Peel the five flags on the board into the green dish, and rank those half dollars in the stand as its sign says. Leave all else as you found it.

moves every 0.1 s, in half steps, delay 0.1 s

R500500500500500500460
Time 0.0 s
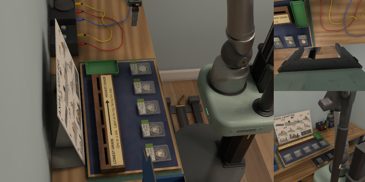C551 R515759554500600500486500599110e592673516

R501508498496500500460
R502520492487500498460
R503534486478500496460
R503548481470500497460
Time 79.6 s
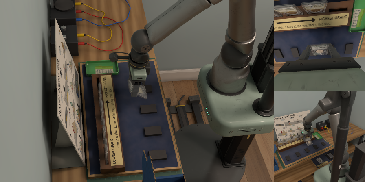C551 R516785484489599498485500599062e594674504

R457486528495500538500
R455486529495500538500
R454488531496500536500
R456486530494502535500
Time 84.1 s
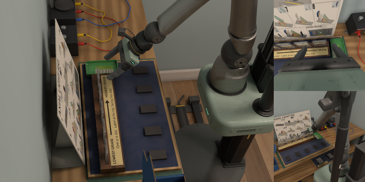C551 R494777500433574490486500599090e599672515

R530446503505500467500
R529448505504500469500
R522462504503500475500
R514476503503500481500
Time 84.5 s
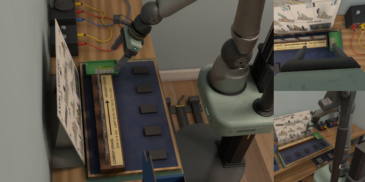C551 R500764501453588493486500599090e608671516

R506488501
hold
hold
hold
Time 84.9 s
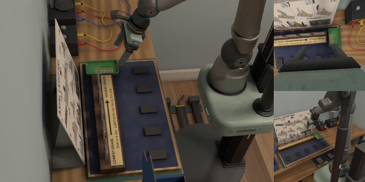C551 R502761501460592494486500599090e608671516

hold
hold
hold
hold
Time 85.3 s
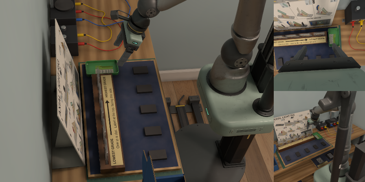C551 R502761501460592494486500599090e608671516

hold
hold
hold
hold
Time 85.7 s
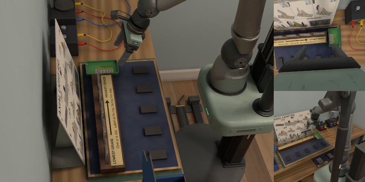C551 R502761501460592494486500599090e608671516

done
